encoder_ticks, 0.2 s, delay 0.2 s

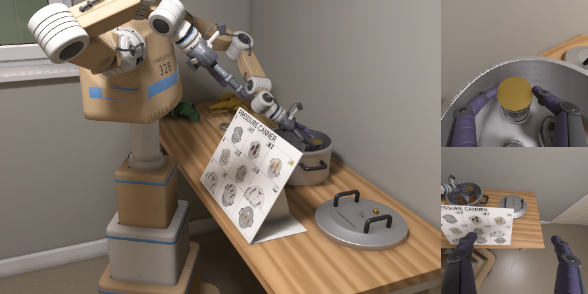R joints 18 108 24 140 -64 19 -142, 345 -340 466, 62 26 -74, 47 -88 8, 126, tips 0 -74 146, 0 74 147. L joints 71 26 -115 82 -7 -52 -154, 583 195 119, 82 -1 -58, -2 -100 -1, 59, tips 0 38 146, 0 -37 146. Torso joints 645. Base. Camera 478 -1450 801, -13 91 -40, 99 15 1
2256,3278,2323,3646,1318,2266,429,126,0,-74,146,0,74,147,2856,2340,743,2985,1973,1458,301,59,0,38,146,0,-37,146,645,0,0,2048

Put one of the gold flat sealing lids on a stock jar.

2256,3278,2323,3646,1318,2266,429,126,0,-74,146,0,74,147,2846,2328,728,2962,1997,1467,298,57,0,39,146,0,-37,146,645,0,0,2048
